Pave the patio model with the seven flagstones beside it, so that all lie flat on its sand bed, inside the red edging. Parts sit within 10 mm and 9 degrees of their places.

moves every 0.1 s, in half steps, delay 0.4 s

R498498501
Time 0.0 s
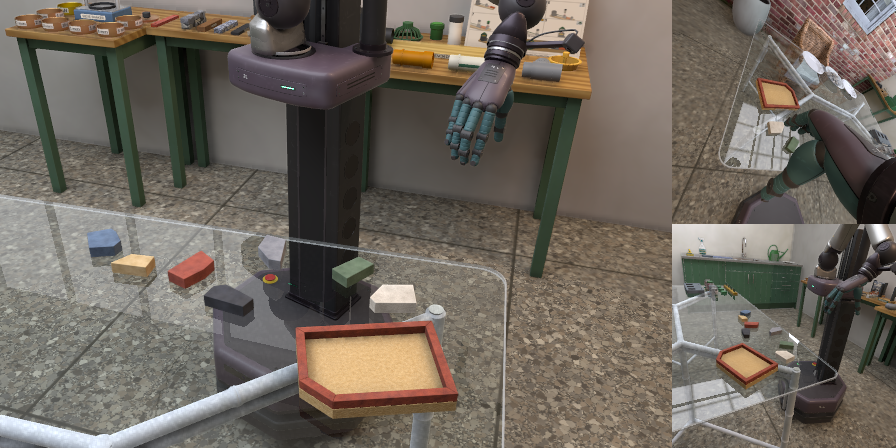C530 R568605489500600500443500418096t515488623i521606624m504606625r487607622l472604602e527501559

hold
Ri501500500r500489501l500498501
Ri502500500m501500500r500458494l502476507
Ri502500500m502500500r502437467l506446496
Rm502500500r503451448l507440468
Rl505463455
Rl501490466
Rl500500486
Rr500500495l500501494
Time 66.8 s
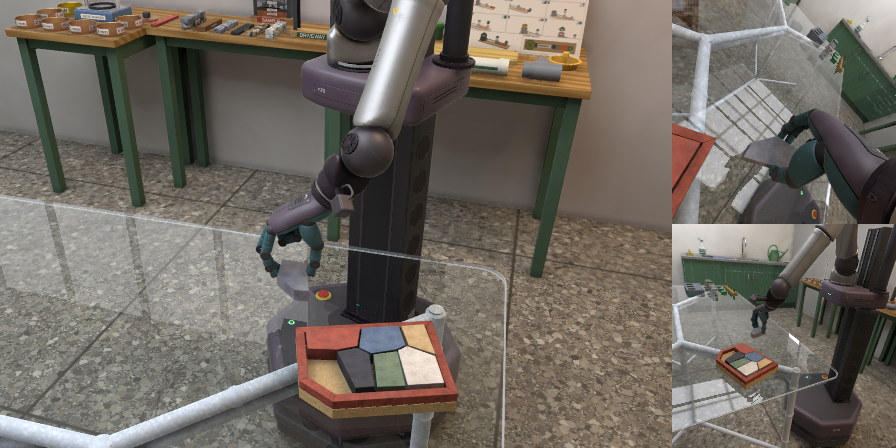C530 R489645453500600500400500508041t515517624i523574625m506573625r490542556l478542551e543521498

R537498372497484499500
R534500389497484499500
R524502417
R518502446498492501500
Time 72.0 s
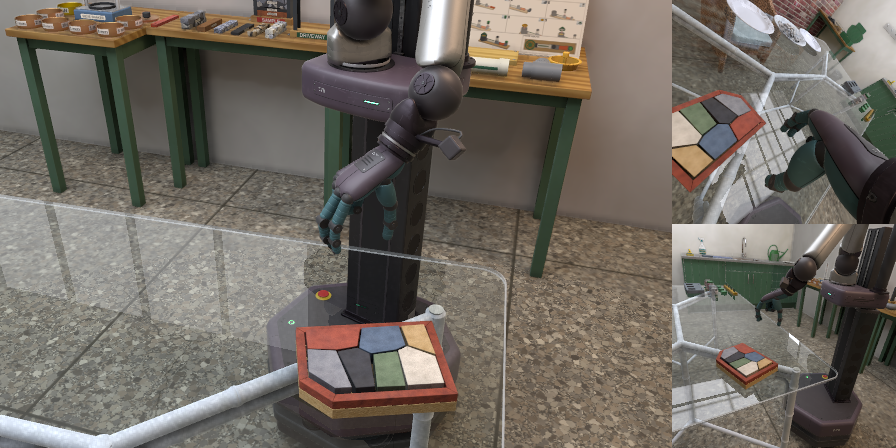C530 R515624446500600500407500463072t515503625i524590625m506590625r490540566l479539560e550505515

hold
hold
hold
hold
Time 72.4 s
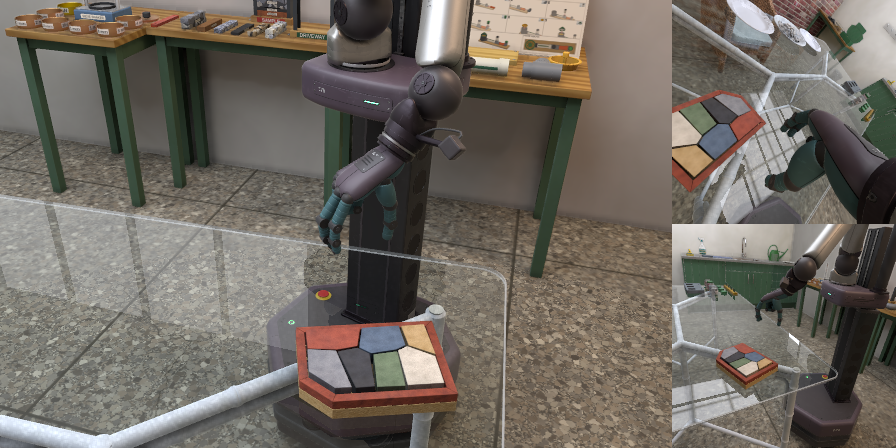C530 R515624446500600500407500463072t515503625i524590625m506590625r490540566l479539560e550505515

done
